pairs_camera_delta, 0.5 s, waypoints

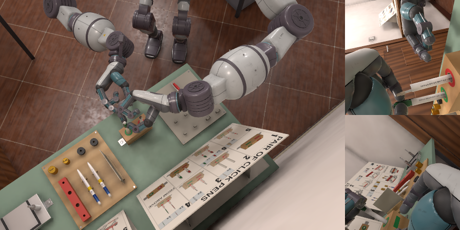R -177 -33 1061, 53 81 -24, -84 50 -19, 17, tips 21 32 154, 23 84 155, 9 54 93. L -152 30 954, -69 71 14, 70 70 -15, 0, tips 24 -42 133, 27 -69 136, 9 -55 84. Base. Camera 1838, 0 -34 -94

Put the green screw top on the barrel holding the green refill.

R: position x=+0 y=+0 z=+0 grip=-1 thumb thumb_x=+0 thumb_y=+0 thumb_z=+0 index index_x=-1 index_y=+0 index_z=+0 middle middle_x=+0 middle_y=+1 middle_z=+0 | L: position x=+0 y=-1 z=-3 rotation rx=+0.1 ry=+0.1 rz=+0.0 thumb thumb_x=+0 thumb_y=-3 thumb_z=-1 index index_x=+0 index_y=+3 index_z=-2 middle middle_x=+0 middle_y=+0 middle_z=+0 | base forward=+0 left=+0 turn_left=+0.0
